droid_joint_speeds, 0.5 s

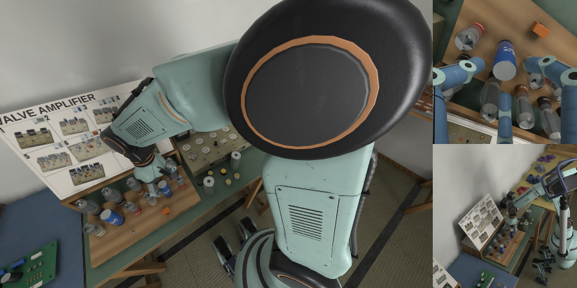R joints -33 9 111 -8 53 -56, 345 221 139, 0 -1 -100, -7 100 -1, 54, tips 0 -35 146, 30 18 147, -30 18 147. Torso joints 184. Base. Camera 44 170 629, 55 -34 -77, -52 -85 0

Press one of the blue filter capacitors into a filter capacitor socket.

[0.03, 0.05, 0.03, 0.03, -0.09, -0.03, 0.69, 0.000, 0.008, 0.002, -0.011, -0.006, 0.000, 0.011, -0.006, 0.000, 0.000, 0.000, 0.000, 0.000]
